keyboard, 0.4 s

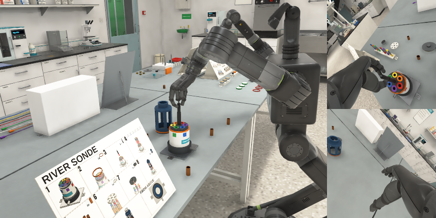R 299 241 1658, 0 100 0, -96 0 28, 96, tips 15 -12 123, 21 106 124, 4 106 125, -13 107 122, -28 104 102. L 56 392 1134, -1 100 0, 86 0 51, 20, tips 15 -29 125, 24 -64 125, 6 -65 126, -10 -40 66, -21 -40 59. Base. Camera 626, -1 34 94, 100 3 0

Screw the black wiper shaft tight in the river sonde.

R> a1 L> a1 q37
